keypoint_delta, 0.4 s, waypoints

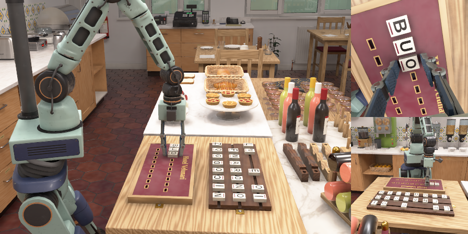R -17 591 1350, 0 100 0, 100 0 -8, 47. Base. Camera 629, 0 33 95, 100 1 0

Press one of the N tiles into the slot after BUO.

R502484500 B500500500
